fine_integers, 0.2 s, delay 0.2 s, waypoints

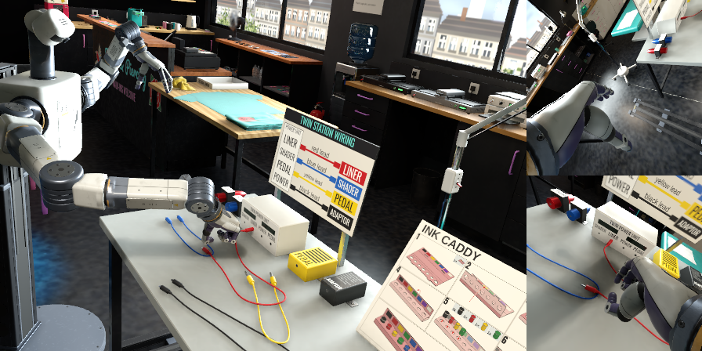R 666 -295 55, -17 19 -97, 75 67 0, 10, tips 17 29 106, 18 65 108, 7 43 74, -10 40 66, -21 39 60. L 300 360 322, 0 0 -100, -100 0 0, 96, tips 15 12 123, 21 -106 124, 4 -106 125, -13 -107 122, -28 -104 102. Base. Camera 805 -1512 726, -2 94 -35, 99 6 11
66615,-29549,5548,-11886,-26516,-1485,1022,1746,2876,10619,1763,6475,10754,662,4320,7408,-982,4008,6612,-2104,3880,5956,29997,35963,32207,-22221,22205,1,9600,1509,1203,12308,2107,-10567,12423,400,-10620,12530,-1251,-10690,12154,-2809,-10440,10220,0,0,0

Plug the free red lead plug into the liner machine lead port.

65993,-29051,4845,-11858,-26528,-1445,888,1746,3076,10619,1761,6497,10760,661,4378,7356,-986,4018,6615,-2159,3969,5867,30074,35995,32194,-22225,22202,-6,9600,1509,1203,12308,2107,-10566,12423,400,-10619,12530,-1251,-10691,12154,-2809,-10440,10220,4,2,-1
